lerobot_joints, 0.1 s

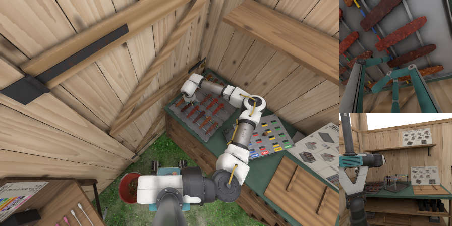R joints 91 36 -106 88 -105 76 162, 597 -178 18, 18 -18 -97, 30 95 -12, 48, tips 0 -24 200, -38 -22 122, -19 11 200. Torso joints 393. Base. Camera 53 -8 1035, 41 0 -91, -1 -100 0
{"j1.pos": 91.2, "j2.pos": 36.4, "j3.pos": -105.7, "j4.pos": 87.6, "j5.pos": -104.7, "j6.pos": 76.4, "j7.pos": 161.7, "grip.pos": 27, "thumb_x.pos": 0.0, "thumb_y.pos": -24.3, "thumb_z.pos": 200.0, "index_x.pos": -37.8, "index_y.pos": -22.3, "index_z.pos": 121.8, "middle_x.pos": -19.4, "middle_y.pos": 11.2, "middle_z.pos": 199.9, "t1.pos": 392.6, "forward.pos": 0.0, "left.pos": 0.0, "turn_left.pos": 0.0}

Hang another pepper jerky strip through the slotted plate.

{"j1.pos": 91.2, "j2.pos": 36.4, "j3.pos": -105.7, "j4.pos": 87.6, "j5.pos": -104.7, "j6.pos": 76.4, "j7.pos": 161.7, "grip.pos": 25, "thumb_x.pos": 0.0, "thumb_y.pos": -20.0, "thumb_z.pos": 200.0, "index_x.pos": -37.6, "index_y.pos": -22.3, "index_z.pos": 121.6, "middle_x.pos": -17.8, "middle_y.pos": 10.4, "middle_z.pos": 199.7, "t1.pos": 392.6, "forward.pos": 0.0, "left.pos": 0.1, "turn_left.pos": 0.0}
